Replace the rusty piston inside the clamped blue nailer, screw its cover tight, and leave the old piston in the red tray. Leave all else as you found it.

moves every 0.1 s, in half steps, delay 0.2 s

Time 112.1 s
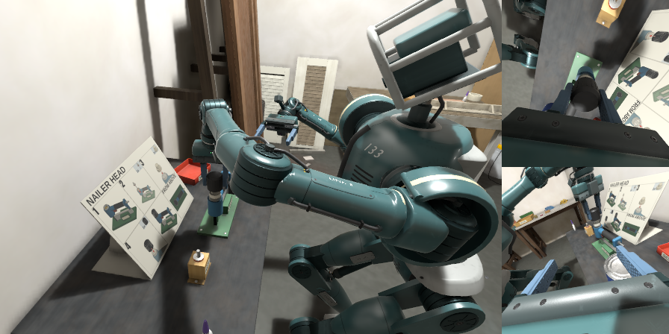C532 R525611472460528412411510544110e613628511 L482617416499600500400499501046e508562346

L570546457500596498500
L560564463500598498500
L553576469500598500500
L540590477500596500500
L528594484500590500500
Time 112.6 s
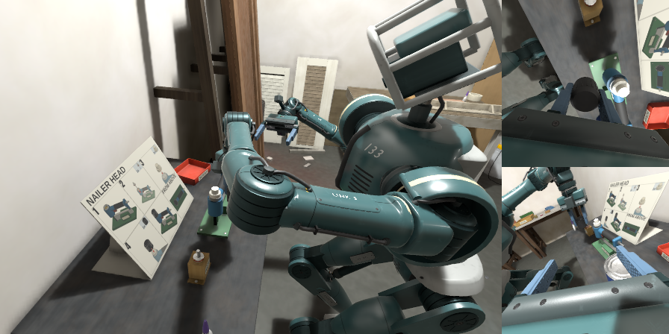C532 R525611472460528412411510544110e613628511 L498625407500600501431499572045e508566332

L517590490500572500500e497540495
L509580496502552500500
L502562499502528500500
L500544500
L500522500
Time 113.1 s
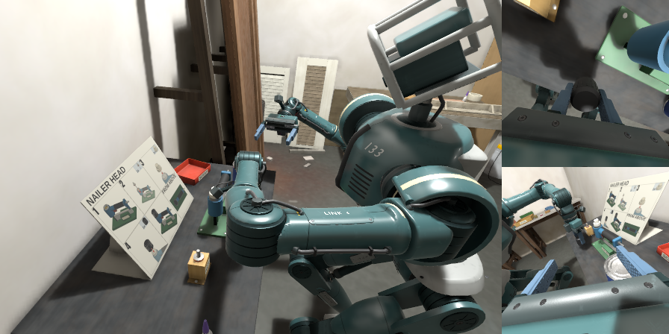C532 R525610472460528412411510544110e614628511 L505648403500600501497499600045e507578329

hold
hold
hold
L500502500
L500506500
L500510500
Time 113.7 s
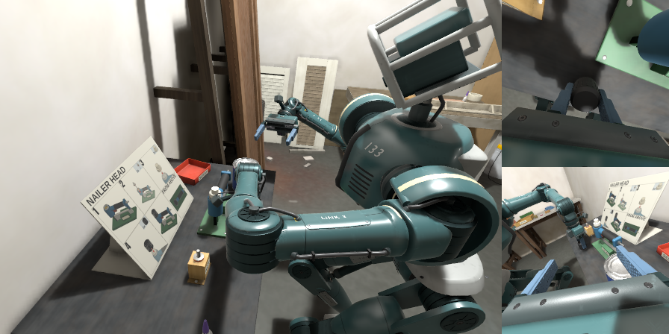C532 R525611472460528412411510544110e614628511 L505654403500600501501499600045e507582329

L500510500
L500510500
L500510500
L500510500
L500510500
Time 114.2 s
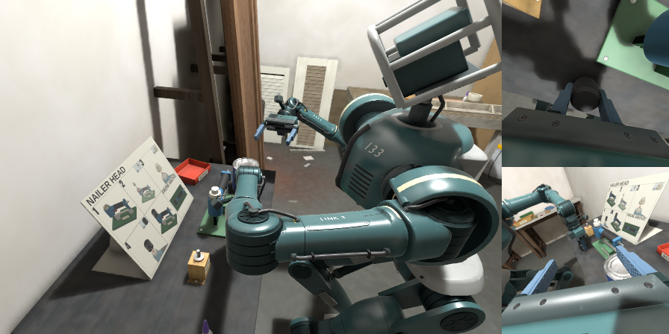C532 R525611472460528412411510544110e614628511 L505657403500600501501499600045e507583329

L500510500
L500500500
hold
hold
hold
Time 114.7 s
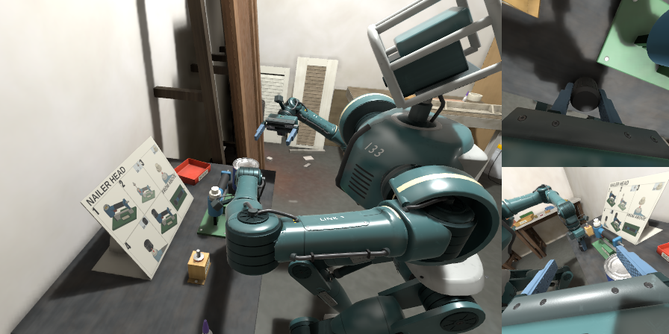C532 R525611472460528412411510544110e614628511 L505658403500600501501499600045e507584330

hold
hold
L500500500500500500517
hold
hold
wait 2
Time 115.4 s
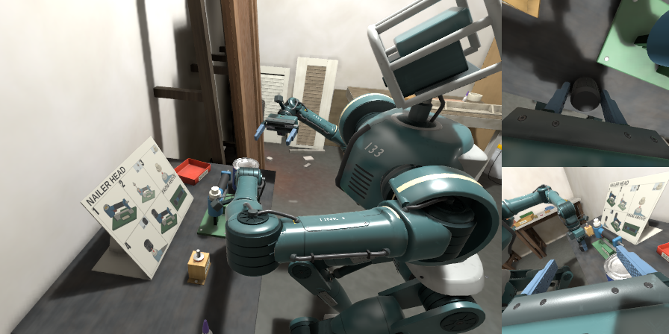C532 R525611472460528412411510544110e614628511 L505658403500600501501499600061e507584329

hold
L500490502
L500474502
L498454501503506503500
L496432501510514511500
L491422504517524523500
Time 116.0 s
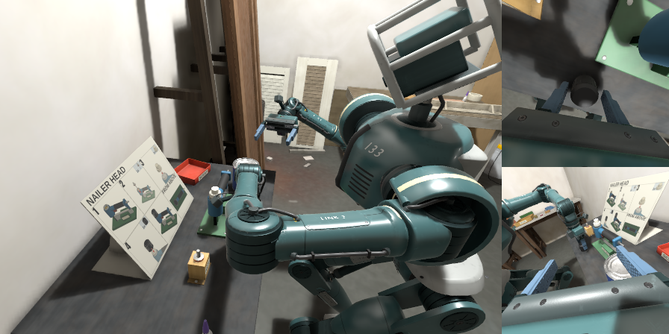C532 R525611472460528412411510544110e614628511 L505654403500600502501498600062e507582329

L484430508523536534500
L479440511527542541500
L476442513526542545500
L472444512523540549500
L471444512521538552500e517486453
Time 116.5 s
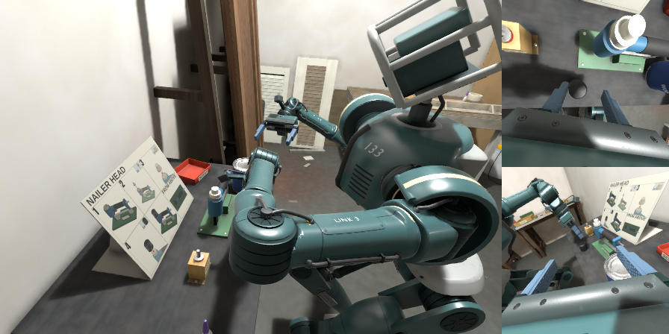C532 R525611472460528412411510544110e614628511 L501636405475594524533485593062e509573319

L469442511517536551500e517484461
L466440513512532552500
L469446509509524541500
L476456507507514524500
L485472505504506511500
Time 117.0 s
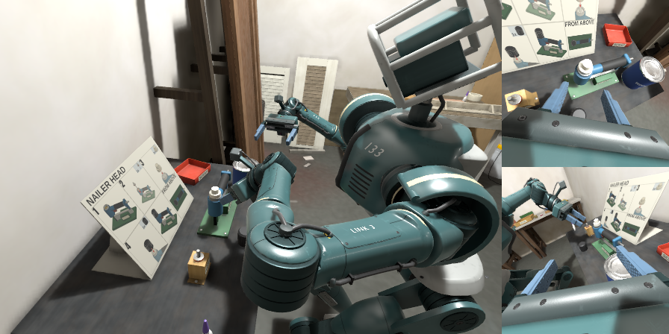C532 R525611472460528412411510544110e614628511 L492620408448570550567496574062e513570307

hold
L498498500
hold
hold
L500500500
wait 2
L489508512500500500475
L476518523
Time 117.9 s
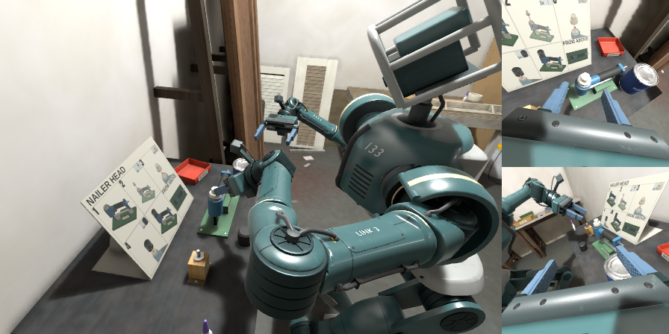C532 R525611472460528412411510544110e614628511 L490615409445565553570500571062e515569305

L466526529
L464530532500498500500e484510533
L466526531e485510536
L473520527e489510528
L484512515e494512517
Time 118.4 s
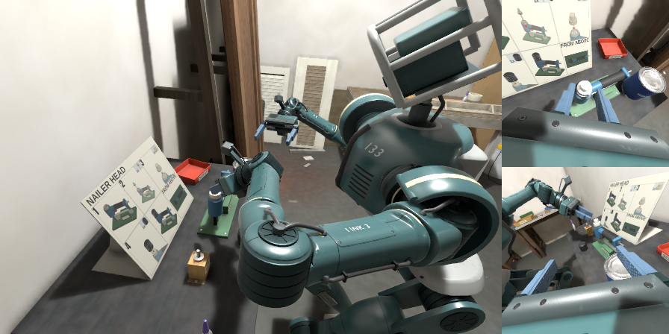C532 R525611472460528412411510544110e614628511 L483620415445565553570500572037e511572311

Le499502506
hold
hold
L500500500500500500478
hold
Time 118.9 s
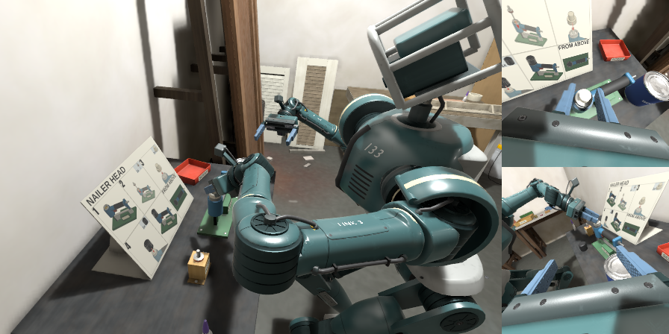C532 R525611472460528412411510544110e613628511 L479623418445565553569500572037e510573315

hold
hold
hold
hold
R500500500500500500460 L500488500500500500493
R500500500500500500460 L500472498500500500504
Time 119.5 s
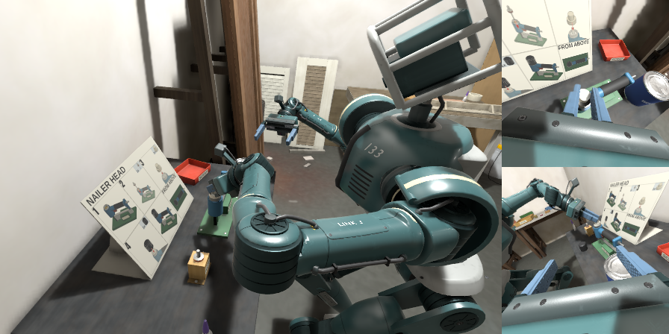C532 R525611472460528412411510544110e613628511 L479623418445565553569500572020e510573315

R500500500500500500460 L501460496
R500500500500500500460 L499456487500498500500
R500500500500500500460 L498456458500494500500
R499500498500500500460 L497464425500492498500e532474434
R491502486502504499460 L496478403500490498500
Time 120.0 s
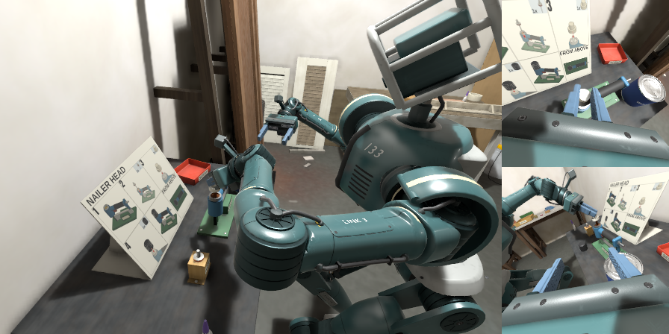C532 R525611472460528412411510544078e613628511 L479615417445565553569500572020e511569313

R480504471505508497466 L496492394500488500500
R467508449510514492500 L496500394500488500500
R453510431515522489500 L496500394498490500500e562510420
R443512419520530486500 L497500392498490500500e573506419
R443512419522532487500 L497500399500488500500e575508427
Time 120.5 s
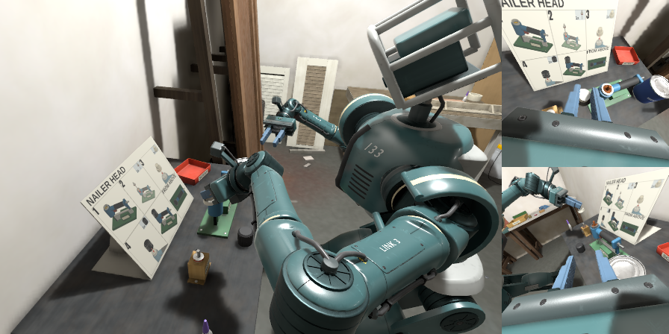C532 R521612466456532416414511549033e612626513 L479610392440565547562499579020e523568292

R453510429519530488500e432416554 L498502413500490500500
R465508447514526491500e429448530 L496500431500492500500
R467508455512524493500e419502501 L498500440500494500500
R464508452512524493500e398548472 L497502436500494500500
R459508441514526491500 L498500423500492500500
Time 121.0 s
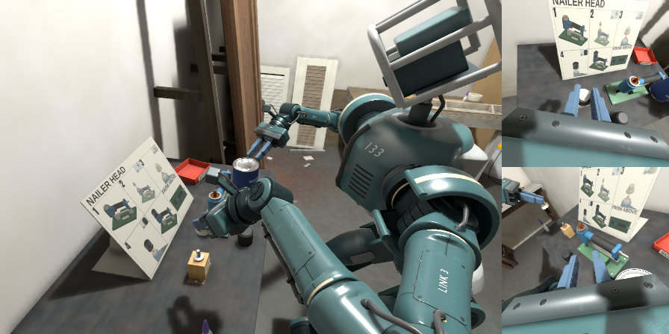C532 R508615447442551437430509571026e597609525 L478610367436565542554500584020e542570274

R453510431517530490500 L496500413500490500500
R452508427516530492500 L497500407500492500500
R452508427514526493500 L496500404500492500500
R464506442509516496500 L497500425500494500500
R477504460504508499500 L499500451
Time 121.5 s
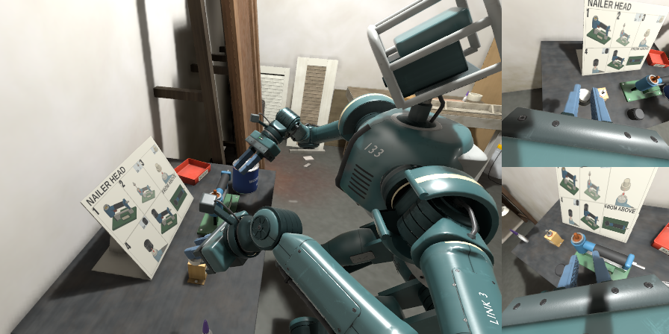C532 R496617430433563460451503587026e562624508 L478610345433565537548500588020e560576265

R488502481 L500500475
hold
hold
R500500500500500500500
R500500500
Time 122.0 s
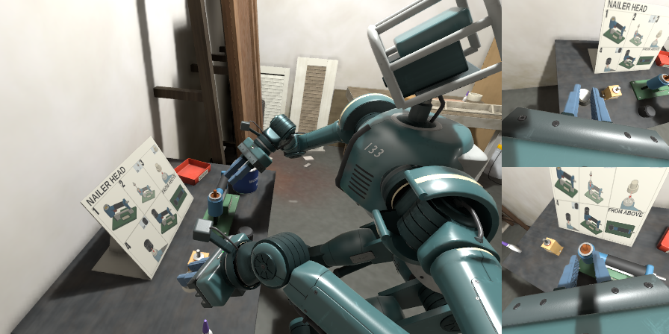C532 R491618421431565469458500591026e549626496 L477610333433565536546499589020e570579263

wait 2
R489510495e507496497 Le500488500
R476520488
R465528483
R461532483 L500502500
R463528483
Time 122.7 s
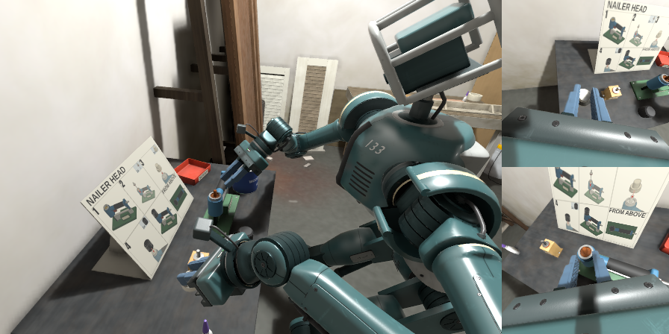C532 R487621419431565469458500591026e550625495 L478610333432565535546500589020e570578263

R472522487
R483512492
hold
hold
hold
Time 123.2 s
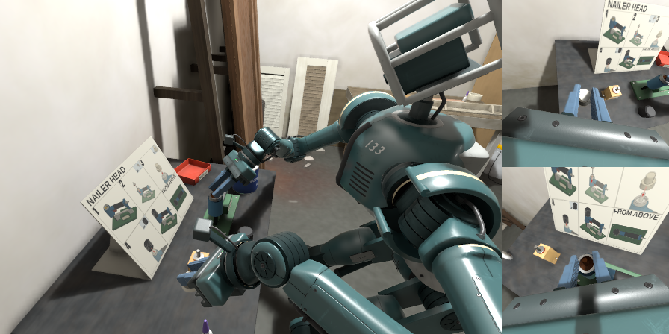C532 R480627416431566469458500591026e549627491 L477610333433565535546499589020e569578263

R500500500500500500473
hold
hold
hold
hold
hold
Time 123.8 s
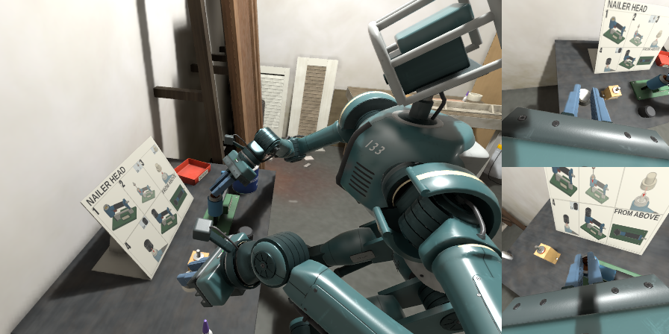C532 R480626415431565468458500591009e549627491 L477610333433565535546499589020e570578263

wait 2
R500490502
R500482502
R500470502
R501456502
R500438502
R500420500
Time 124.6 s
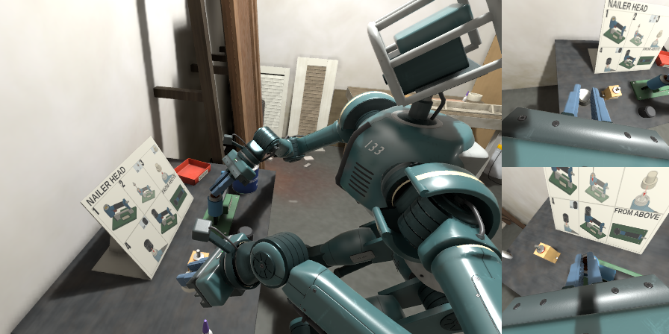C532 R480627415433567469458500591008e547627490 L477610333433565535546499589020e570578263

R500412500
R500410500495502511500
R505392505488508505500
R505394514480516499500
R495430540464532485500
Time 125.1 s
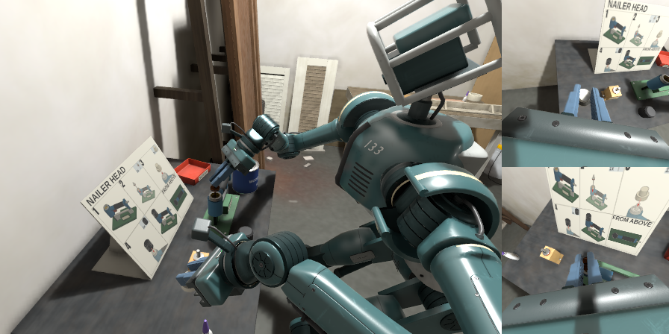C532 R480617416434569470459501591009e542622488 L477610334433565535546499589020e569578263

R477488571453546466500
R471516590448552461500
R470536594447554463500
R467546597447558463500
R467546595450560461500e531538497
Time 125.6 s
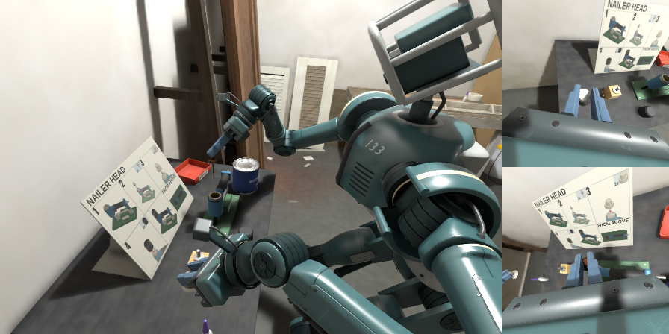C532 R476602429436569467493537592009e540620488 L477610334433565536546499589020e569578263

R467544597450562459500e521530491
R467544595452562460500e515520495
R467544597452564458500e509512498
R467544597452566458500e500504498
R467544595454568458500e494496499
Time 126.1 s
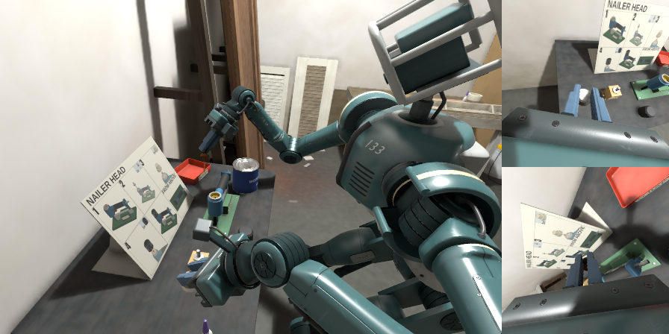C532 R467614455444575466556565551009e547627489 L477610333433565535546499589020e570578263

R468544593458566459500
R468548591462564460500
R469552589466562463500
R473560580471554468500
R478566569475546474500
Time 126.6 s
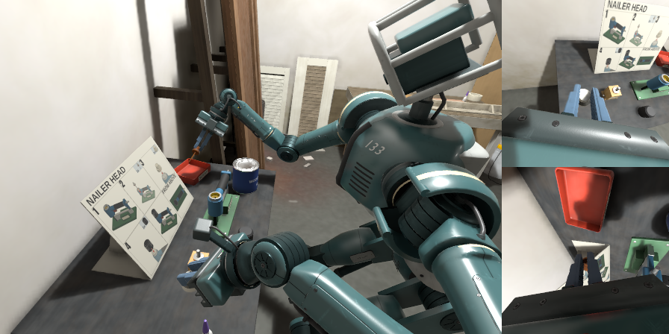C532 R458627481454581465589542479009e544624489 L477610333432565535546500589020e570578263

R485558544487528485500
R503484505500500500500
R504482501
hold
hold
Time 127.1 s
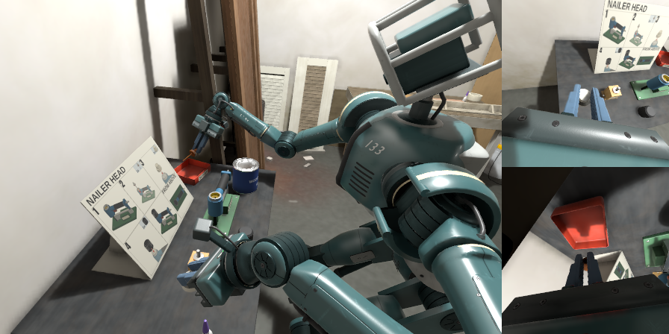C532 R455634491458583464585523453009e542621490 L477610333433565535546499589020e570578263

hold
R498500501503510497500e506504499
R496500501506522493500e509504504
R497500497509538488500e511504507
R497500497511552486500e514498518
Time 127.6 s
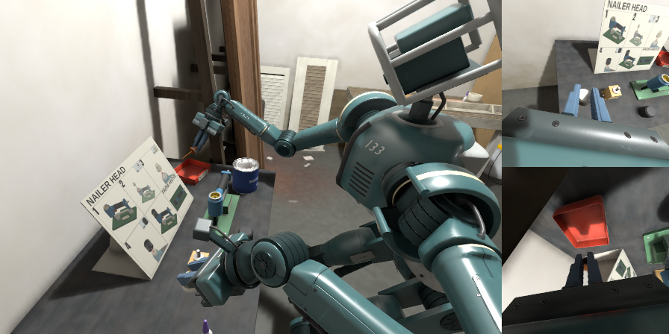C532 R454633492457584467583522448009e542620490 L477610334433565535546500589020e569578263

R496502499513558489500e509496514
R496502499512558491500
R497498497510546494500
R497498497507532497500
R500500500502516499500
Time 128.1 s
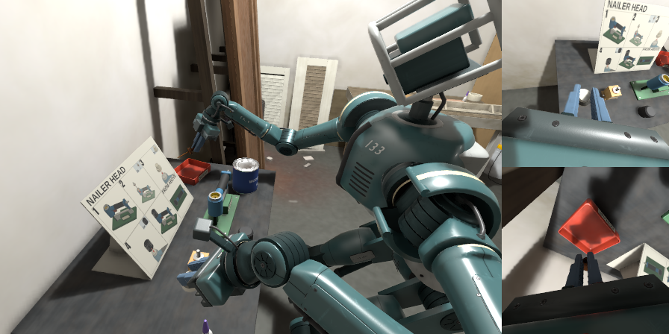C532 R453633491457590498552523418009e543620492 L477610334433565535546500589020e569578263

R500500500500506500500
hold
hold
hold
Re508494518
Re513482534
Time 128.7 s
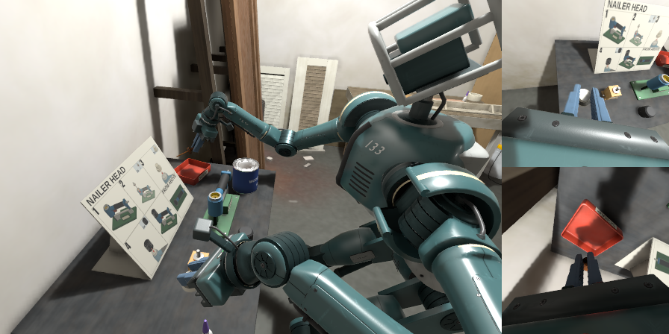C532 R453633491457590505543525413009e542620490 L477610334433565535546499589020e569578263

Re516472547
Re515470543
Re516462547
Re512468536
Re506482518
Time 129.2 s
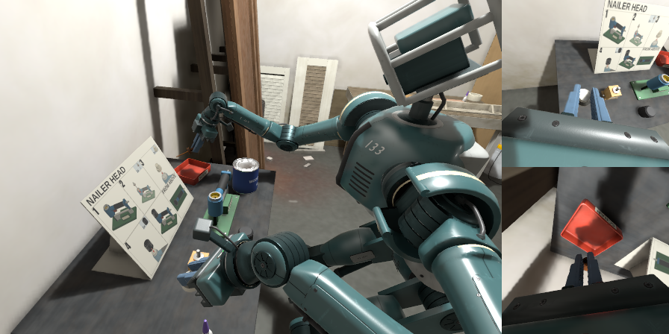C532 R453633491457590505543525413009e544616497 L477610333433565535546499589020e569578263

hold
hold
hold
R500512500
R500526500
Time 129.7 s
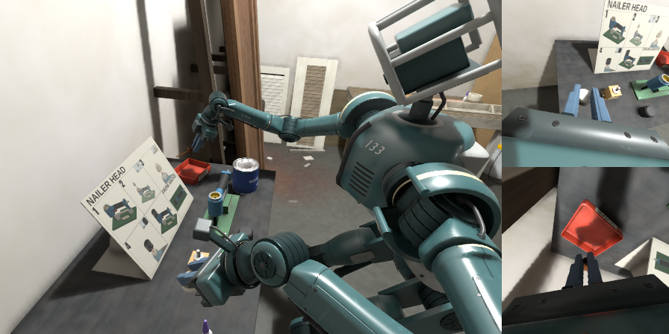C532 R453633491457590504543525413009e545611502 L477610333433565535546499589020e569578263

R502542500
R502552500
R502558500
R502556499
R502544499
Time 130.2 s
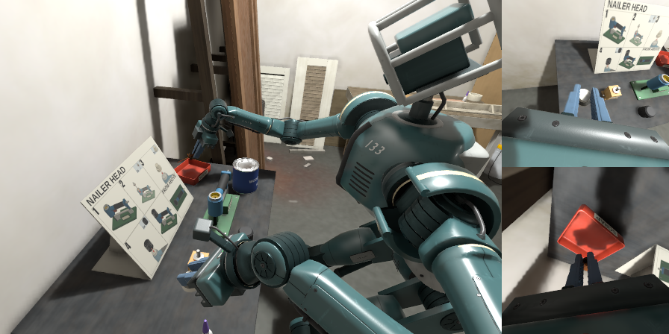C532 R453641491457590504543524413009e547614502 L477610333433565535546499589020e569578263

R502532500
R500518500
R500506500
hold
hold
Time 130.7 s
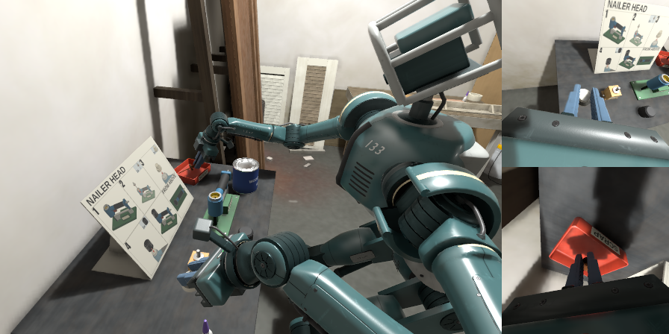C532 R454652491457590504543524413009e550618501 L477610334433565535546499589020e569578263

R500502500
R500506500
R500510500
R500510500
R500510500
R500510500
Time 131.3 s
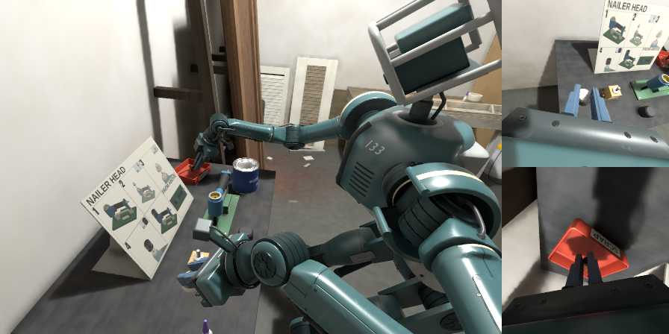C532 R454653491457590504543524413009e550619501 L477610333433565535546499589020e569578263

R500510500
R500510500
R504480499
R504478501
hold
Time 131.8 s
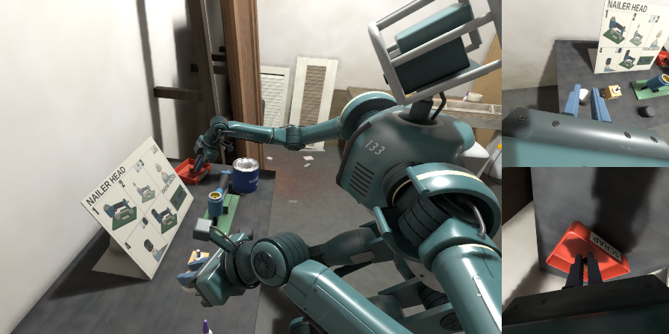C532 R454655491457590504543525413009e550620501 L477610333432565535546499589020e569578263

hold
hold
hold
R498502500
R498508500
R500514500
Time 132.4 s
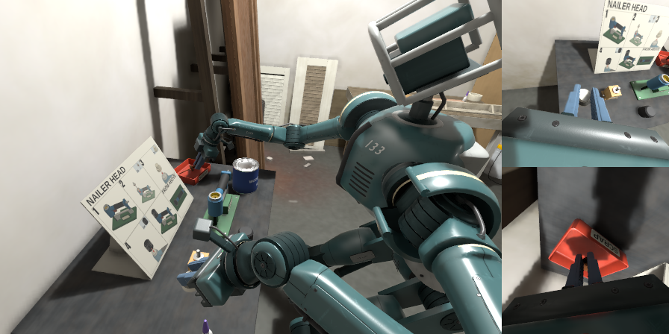C532 R454653491457590504543524413009e550619501 L477610333433565535546499589020e569578263

R500512500
hold
hold
hold
R504478499
hold
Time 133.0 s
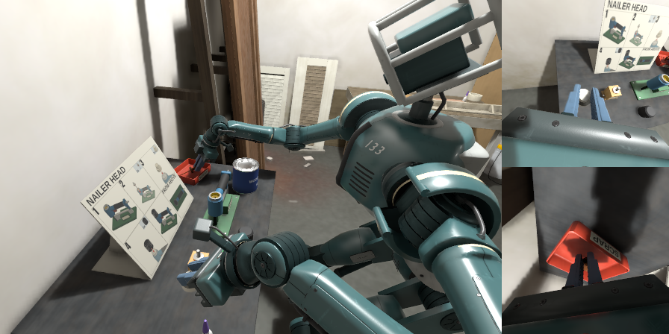C532 R454655491457590504543524413009e550619501 L477610333433565535546499589020e569578263

hold
hold
hold
hold
R496522501500500500517
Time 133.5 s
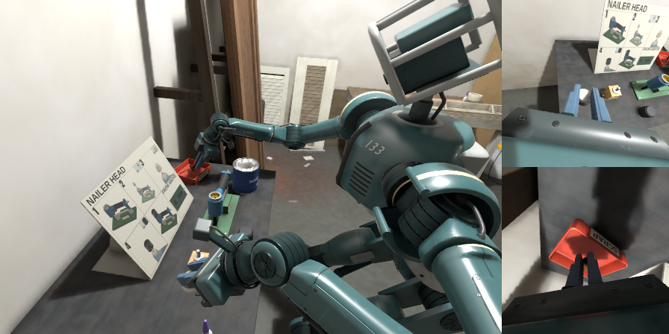C532 R454652491457590504543524413009e550619501 L477610334433565535546499589020e569578263

hold
hold
hold
hold
R500492500
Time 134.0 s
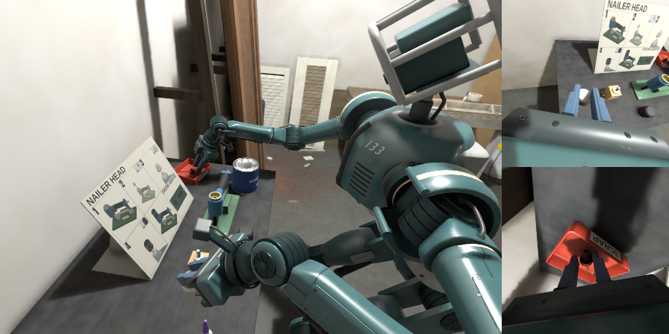C532 R454655491457590504543524413026e550619501 L477610333433565535546499589020e569578263

R500482500
R503460497
R504438493
R505416481504486501500
R507404469510468500500
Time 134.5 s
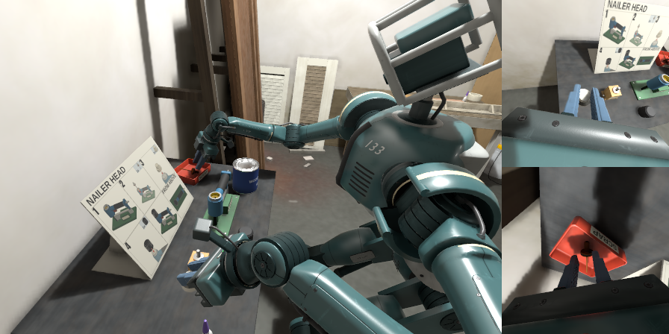C532 R454649491457590504543525413026e550618501 L477610334433565535546499589020e569578263

R511398453516452504500
R514406442518438504500
R520420425521428507500
R525440411524424510500
R530460400528418513500
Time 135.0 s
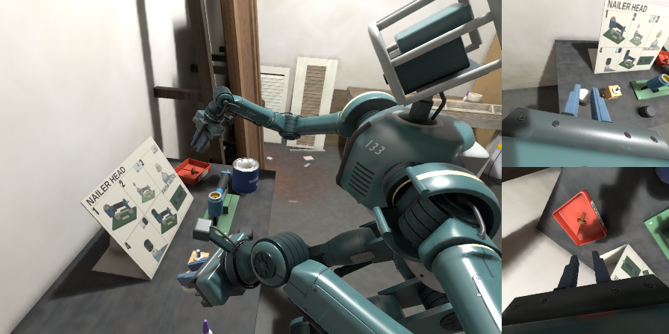C532 R457623479454589497572536441026e546609504 L477610333433565535546499589020e569578263

R531474394529416515500
R534488391531416518500
R537496387530418520500
R536498391529422523500
R537498389531420526500
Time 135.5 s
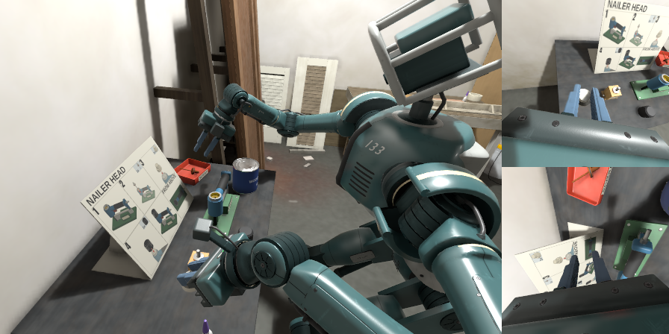C532 R466615451449585484583553518026e543607503 L477610333433565535546499589020e569578263

R536498391532422528500
R536498391534426531500
R536498391534428531500
R537498387533428533500
R536504391533430535500
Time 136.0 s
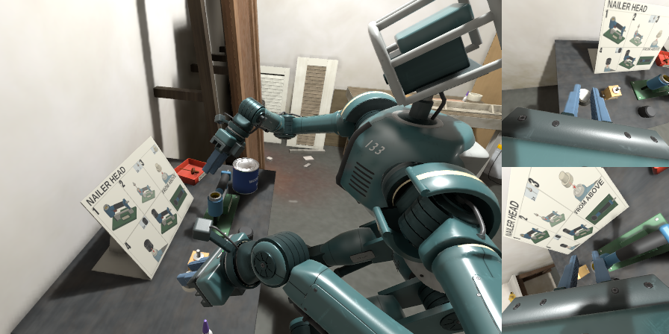C532 R477615421445578470531553579026e539607498 L477610334433565535546500589020e569578263

R534510391534432537500
R523528394532436538500
R511550402530440538500
R498572423529448536500
R489582442524456530500
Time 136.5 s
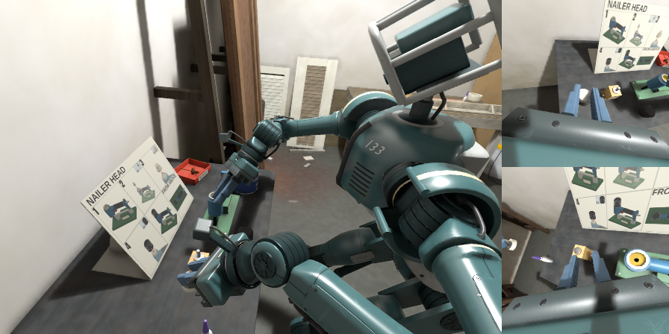C532 R485619392443570457462523589026e531606486 L477610333433565535546500589020e569578263

R484570461514472520500e501516486
R487550476506486510500
R492526490
R498510500500500500500
R500502502
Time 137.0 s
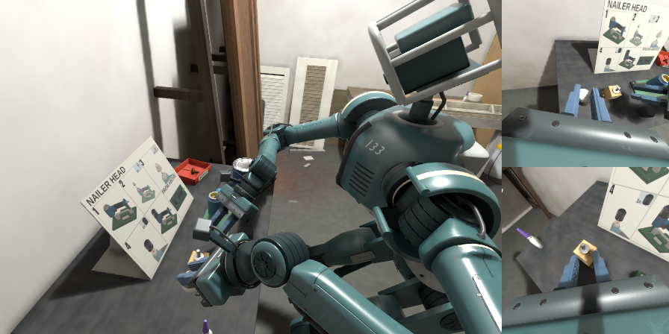C532 R483636380443566451435500576026e530610480 L477610333433565535546500589020e569578263

hold
hold
R490506491
R481510483
R475514476
R470516472
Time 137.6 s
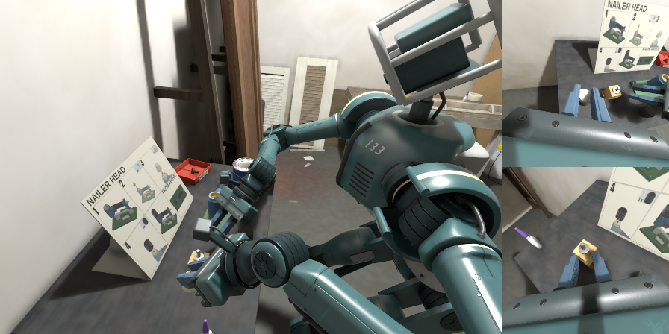C532 R482637379442565451435500576026e530611479 L477610334433565535546500589020e569578263

R471516475
R478514480
R488508489
hold
hold
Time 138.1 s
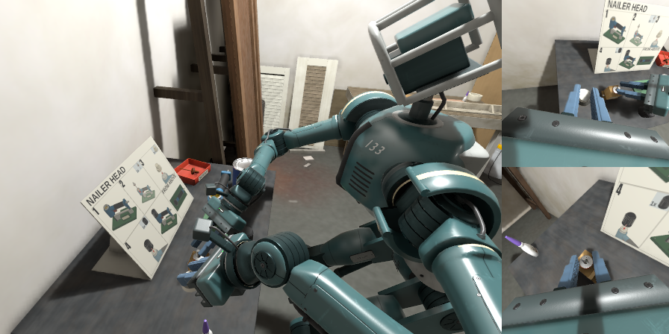C532 R475641373443566451435500576026e528612471 L477610333433565535546500589020e569578263

hold
R500500500500500500474
hold
hold
hold
hold
